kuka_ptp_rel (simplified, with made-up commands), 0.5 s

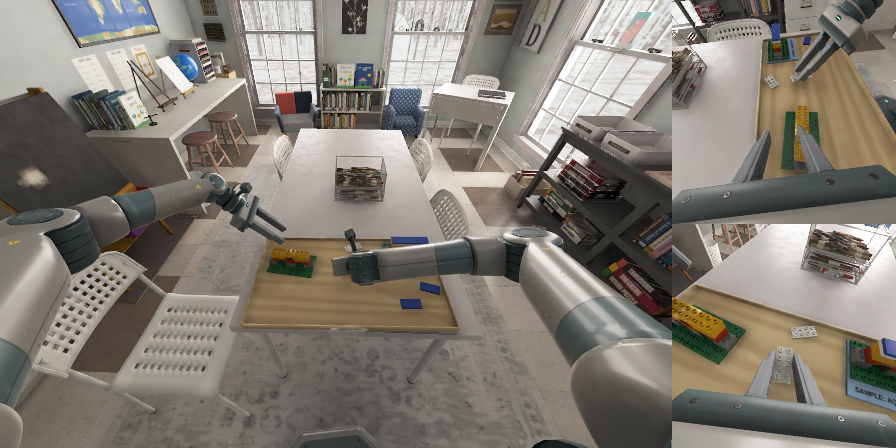R joints 64 31 -97 113 -161 77 89, 643 -91 61, 66 5 -75, 8 -100 1, 31. L joints 79 32 -98 62 -50 59 -79, 730 128 124, -4 -66 -75, -100 5 0, 48. Torso joints 717. Base. Camera 139 -6 712, 73 -7 -68, -9 -100 0

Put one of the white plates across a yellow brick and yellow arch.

R: PTP_REL {A1 6.25, A2 0.74, A3 -3.14, A4 -1.82, A5 7.39, A6 -15.98, A7 -15.45}
R: GRIP(0.0)
L: PTP_REL {A1 -1.24, A2 -5.29, A3 -1.88, A4 -4.03, A5 -2.34, A6 -14.28, A7 15.02}
L: GRIP(48.4)
